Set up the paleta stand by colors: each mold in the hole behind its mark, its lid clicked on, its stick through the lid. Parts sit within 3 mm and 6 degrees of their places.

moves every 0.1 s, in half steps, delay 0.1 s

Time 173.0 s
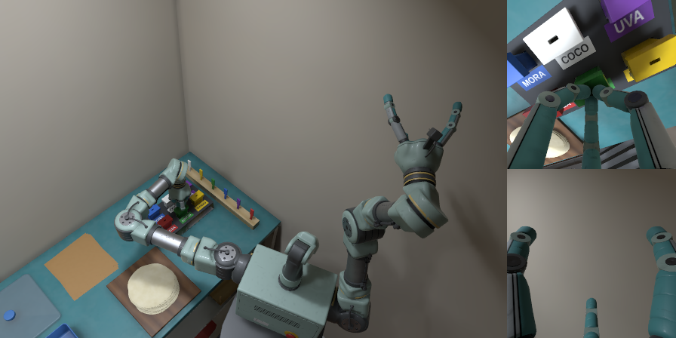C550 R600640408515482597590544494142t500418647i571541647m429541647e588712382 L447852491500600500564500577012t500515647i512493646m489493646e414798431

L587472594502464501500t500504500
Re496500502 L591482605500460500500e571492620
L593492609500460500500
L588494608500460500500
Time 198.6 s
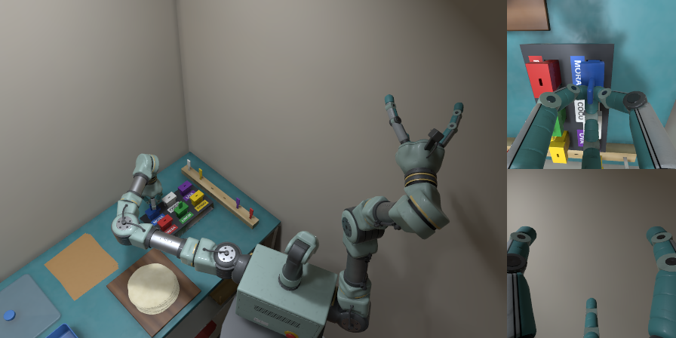C550 R601640408515482597590544494142t500418647i571541647m429541647e588712382 L416852486499599488402501521000t500508645i508495646m495497644e412799423

Lt502471478
Lt502471478m524513481
Lt501477485i471523470m518510487
Lt500492496i490509493m507504496
Lt500501500i501500500m499500500
Lt500502500i502499500m499499500
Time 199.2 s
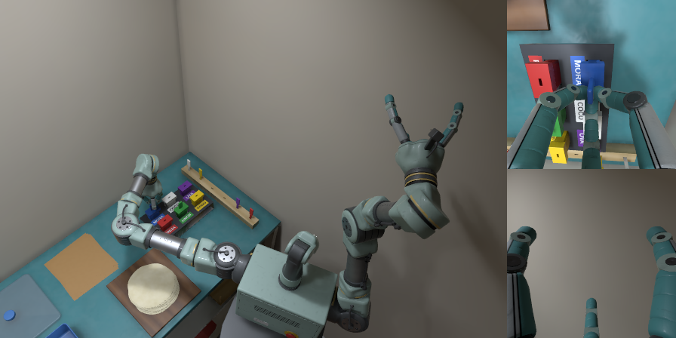C550 R601640408515482597590544494142t500418647i571541647m429541647e588712382 L416852486499599488402501521002t500510646i508494646m494497645e412799423

Lt500503499i502499499m498498499
Lt500503499i503499499m497498499
Lt500507500i506497500m492495501
Lt500506501m492496502
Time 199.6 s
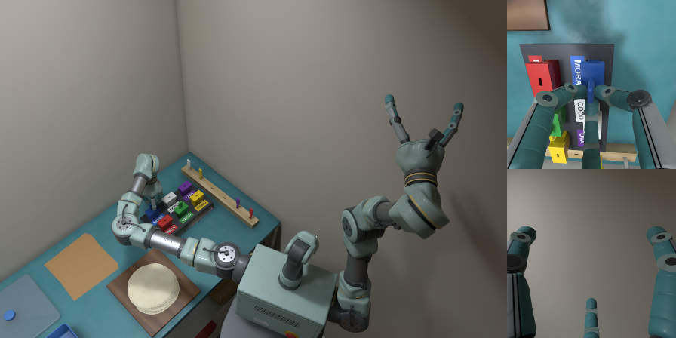C550 R601640408515482597590544494142t500418647i571541647m429541647e588712382 L416852486499599488402501521007t500513645i511493645m492495644e412799423

Li504498501m494497502
Lm497498501
L501494498m498499501
L501482498
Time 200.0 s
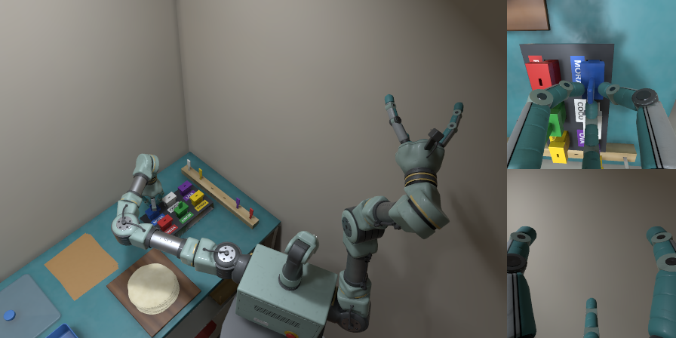C550 R601640408515482597590544494142t500418647i571541647m429541647e588712382 L416852486499599488402501521021t500519646i516490646m485491646e412799423

L503468500
L508452506500506500500
L516444515501514498500t500502501i502499501m498499500
L537452541502534497500
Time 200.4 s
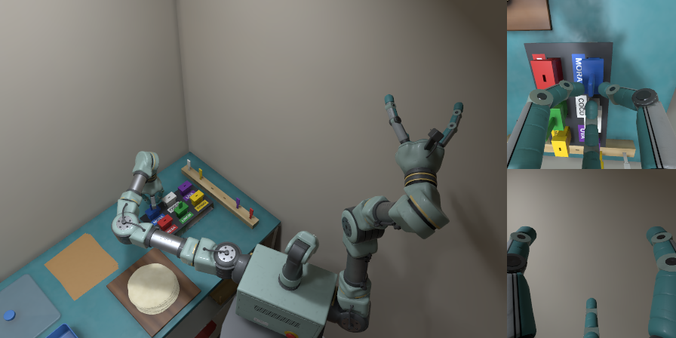C550 R601640408515482597590544494142t500418647i571541647m429541647e588712382 L417846487499599489403502523022t500519646i517490647m484491647e412798424

L556466565504552495500t500501500i501500500
L576482588505570494500
L586490601505580491500
L591494605506584492500
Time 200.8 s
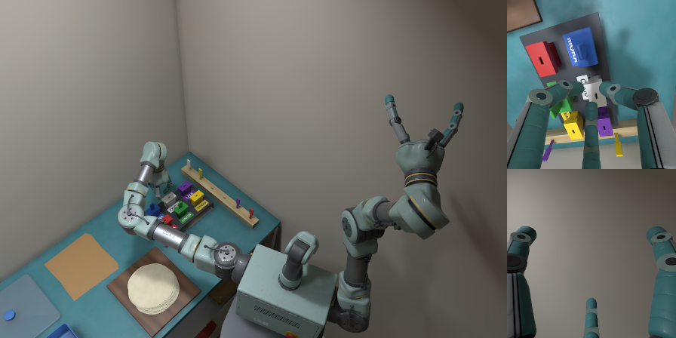C550 R601640408515482597590544494142t500418647i571541647m429541647e588712382 L425842497499600491412503548025t500520646i517490647m482490647e415797432

L591496608506586492500
L592498606506586495500
L591500608506586495500
L592502606506586495500
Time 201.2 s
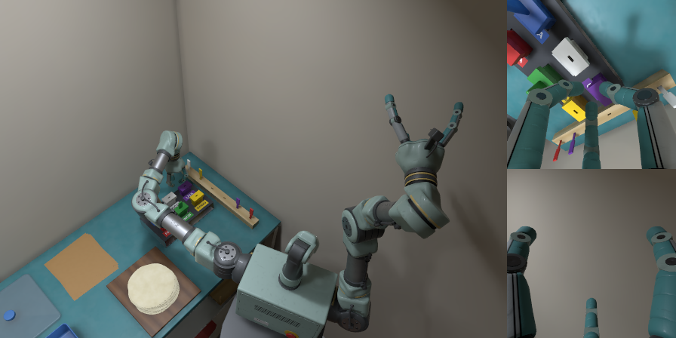C550 R601640408515482597590544494142t500418647i571541647m429541647e587712382 L439842515499600494443505582025t500520646i517490647m482490647e424797449

L591506608508586496500
L589510604508582496500
L582516596507578498500
L569522581507568498500
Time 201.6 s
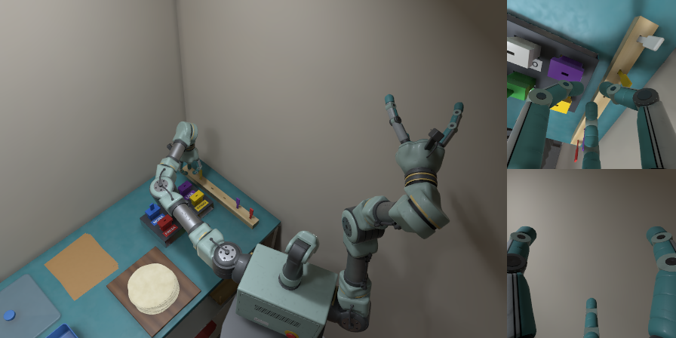C550 R601640408515482597590544494142t500418647i571541647m429541647e587712382 L454845534500600497490503600025t500520646i517490647m482490647e441797467

L557528564506556499500
L538530542506540499500
L525528524503526500500
L511518511503514500500
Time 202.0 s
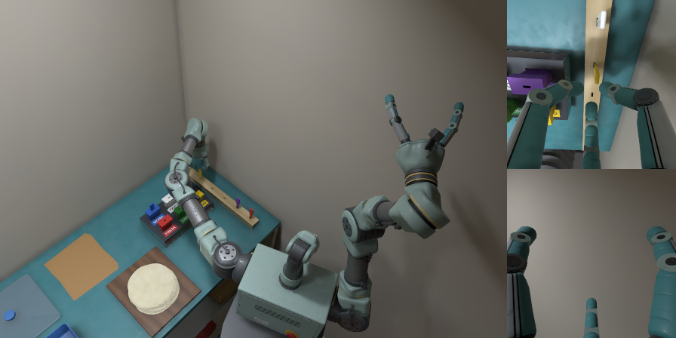C550 R601640408515482597590544494142t500418647i571541647m429541647e587712382 L461849543500600499517501599025t500520646i517490647m482490647e450798474

L505508504
hold
L502498497
hold
hold
